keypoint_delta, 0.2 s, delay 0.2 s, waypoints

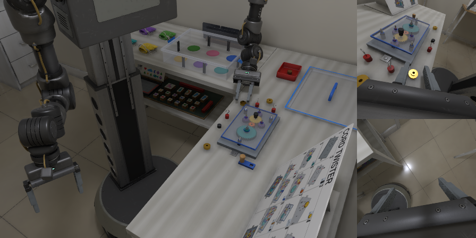R -362 694 503, 4 97 -26, -80 -13 -58, 110. L 237 757 1026, -27 53 -80, -95 0 32, 36. Base. Camera 789, -3 64 77, 100 4 0

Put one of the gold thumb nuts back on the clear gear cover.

R499500498501499504501502504 L503504502501500500501500500 B500500499
